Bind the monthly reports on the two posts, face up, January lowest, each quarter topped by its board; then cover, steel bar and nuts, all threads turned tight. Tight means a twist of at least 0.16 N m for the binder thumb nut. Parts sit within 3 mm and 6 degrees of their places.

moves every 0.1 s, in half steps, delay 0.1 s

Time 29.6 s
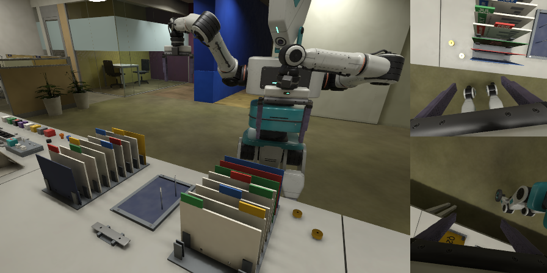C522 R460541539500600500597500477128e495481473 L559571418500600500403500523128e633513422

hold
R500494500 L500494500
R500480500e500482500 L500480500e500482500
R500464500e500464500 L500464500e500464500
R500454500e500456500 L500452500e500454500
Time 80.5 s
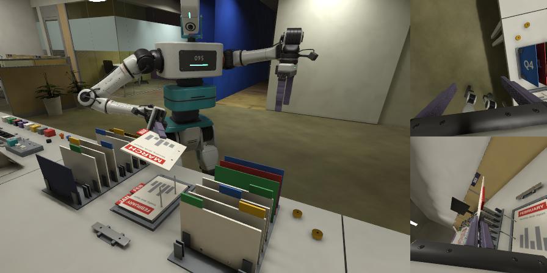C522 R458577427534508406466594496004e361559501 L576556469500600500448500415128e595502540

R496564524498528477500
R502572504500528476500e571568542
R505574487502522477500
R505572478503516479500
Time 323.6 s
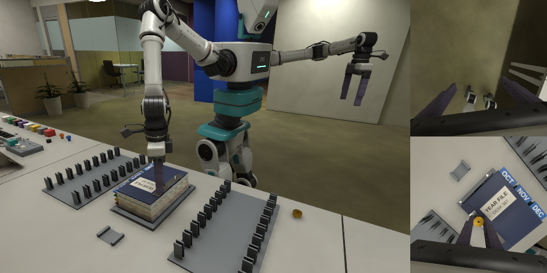C522 R460606394499600500493500600027e457476435 L666556500500600500486500401128e654502573

R502502499499602498500
R502502499499604498500
R502502499500604500500
R502502499500602500500
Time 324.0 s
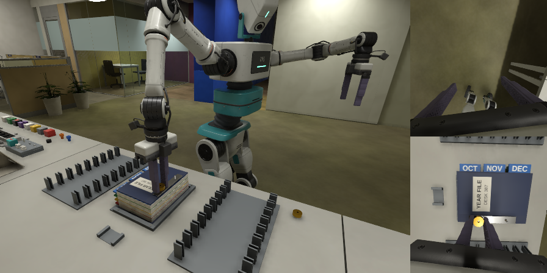C522 R460606395500600500565500576027e463474432 L666556500500600500486500401128e654502573

R502502499499602498500
R502502499500604500500e545496474
R502502499500596500500e558496468
R502502499500560500500
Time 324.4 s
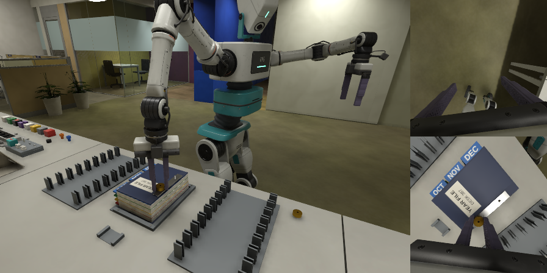C522 R460606395500600500600500509027e471472427 L666556500500600500486500401128e654502573

R502502499500522500500
hold
hold
R500500500500500500500
hold
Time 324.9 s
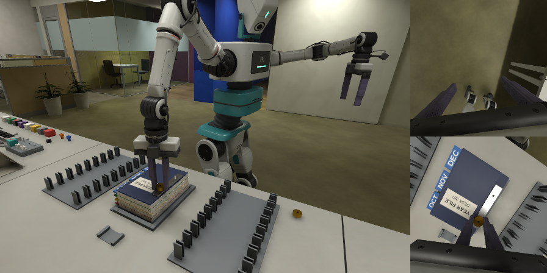C522 R460606395500600500599501490027e476472424 L666556500500600500486500401128e654502573

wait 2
R500500500500498500511
hold
R500500500500500500500
hold
R500500500500496500500
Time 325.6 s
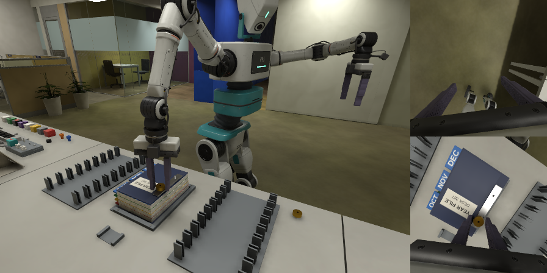C522 R460606395500600500600500490038e476472424 L666556500500600500486500401128e654502573

R500502500500462500500e498502501
R500502500500422500500
R500500500500400500500
R500500500500396500500
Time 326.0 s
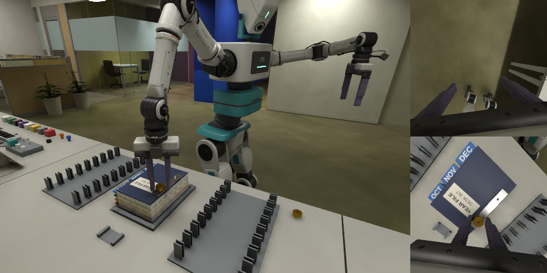C522 R460607395500600500598500519038e475472425 L666556500500600500486500401128e654502573

R500500500500396500500
R500500500500396500500
R500500500500396500500
R499500498500396500500
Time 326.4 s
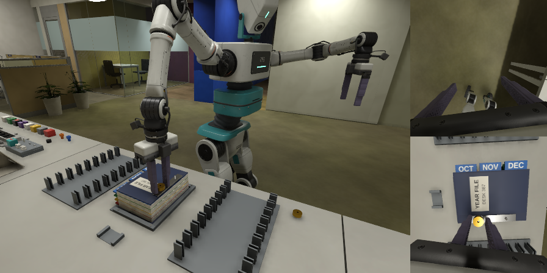C522 R460607395500600500563500577038e468473429 L666556500500600500486500401128e654502573

R498500501500396500500e466508521
R500500500498396501500
R500500500498396501500
R500500500500396500500
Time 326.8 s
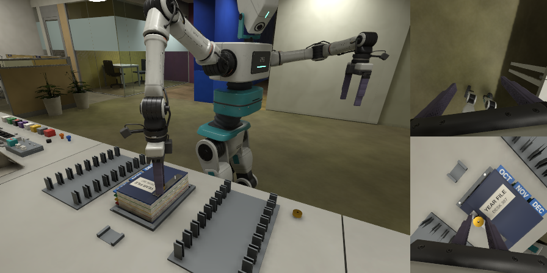C522 R460607395500600500480500598038e461474433 L666556500500600500486500401128e654502573

R500500500500396500500
R500500500500396500500
R500500500501396502500e469516519
R500500500500396500500
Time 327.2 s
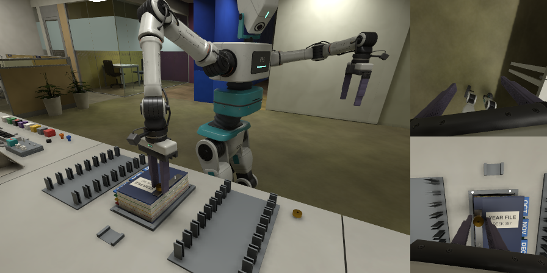C522 R460607395500600500416500554038e455477437 L666556500500600500486500401128e654502573

R500500500500396500500
R500500500500396500500
R500500500500396500500
R500500500500396500500
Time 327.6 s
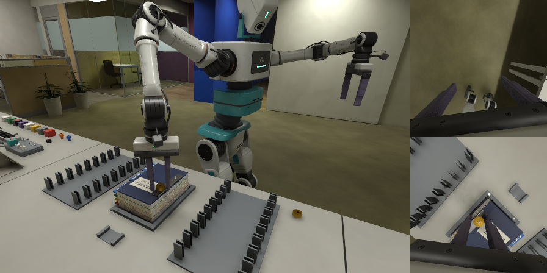C522 R460607395500600500402500479038e449481440 L666556500500600500486500401128e654502573

R500498500500396500500
R500498500500396500500e481518516
R500500500500396500500
R500500500500396500500
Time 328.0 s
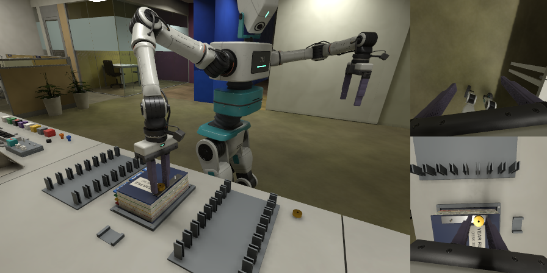C522 R460606395500600500438500421038e445484444 L666556500500600500486500401128e654502573

R500500500500396500500
R500500500500398500500
R500500500500432500500
R500500500500472500500
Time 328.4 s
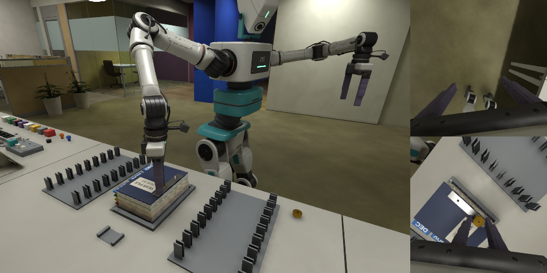C522 R460606395500600500521500402038e443487446 L666556500500600500486500401128e654502573

hold
R500500500500500500462
hold
hold
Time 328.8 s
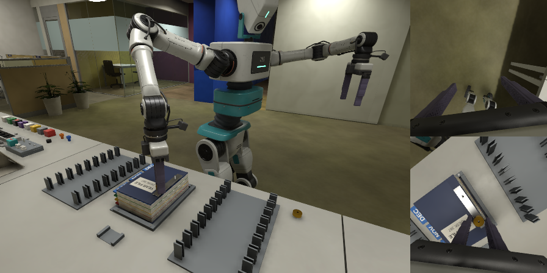C522 R460606395500600500533500406038e442487446 L666556500500600500486500401128e654502573

hold
R500500500501504502500
R500500500500538500500e500500500
R500500500500580500500
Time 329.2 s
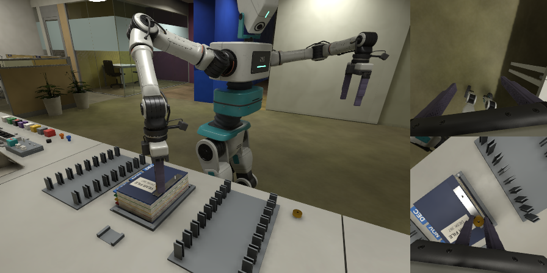C522 R460606395500600500532500405029e443487446 L666556500500600500486500401128e654502573

R500500500500604500500
R500500500500608500500
R500500500500608500500
R500500500500610500500e515486489
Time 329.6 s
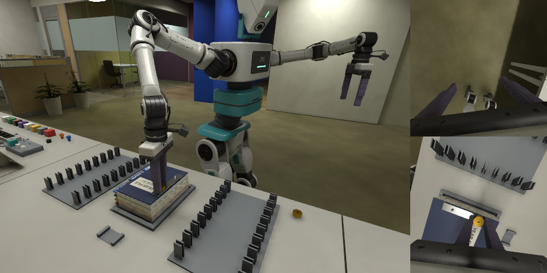C522 R460606395500600500464500407029e445485444 L666556500500600500486500401128e654502573

R500500500500610500500
R500500500500608500500
R500500500500608500500
R500500500500610500500
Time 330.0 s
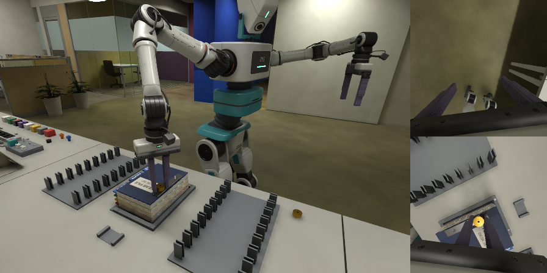C522 R460607394500600500407500463029e449481441 L666556500500600500486500401128e654502573

R500500500500610500500e520486486
R500500500500608500500
R500500500500608500500
R500500500500608500500
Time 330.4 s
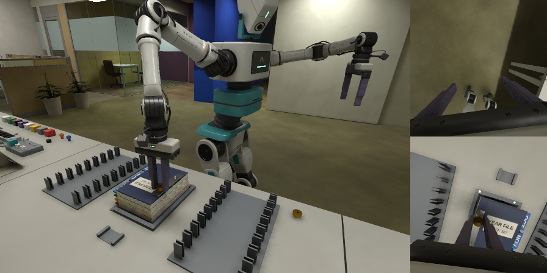C522 R460607394500600500410500543029e454478438 L666556500500600500486500401128e654502573

R500500500500608500500
R500500500500608500500
R500502500500608500500
R500502500500610500500e527490483
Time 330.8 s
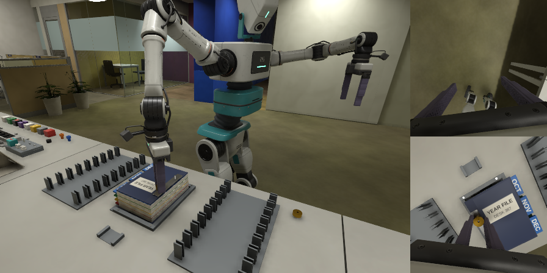C522 R460607394500600500469500595029e460475433 L666556500500600500486500401128e654502573

R500502500500610500500
R500502500500608500500
R500502500500608500500
R500502500500608500500
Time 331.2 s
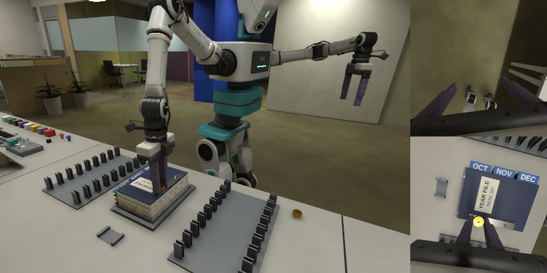C522 R460607395500600500549500587029e467473429 L666556500500600500486500401128e654502573

R500502500500608500500
R500502500500608500500e528498484
R500502500500608500500
R501502502500604500500e548502475
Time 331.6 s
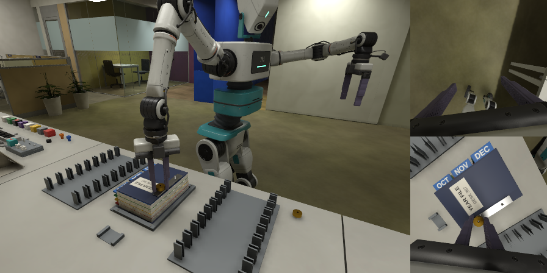C522 R460607395500600500597500523029e474472425 L666556500500600500486500401128e655502573

R500502500500570500500
R500502500500528500500
hold
hold
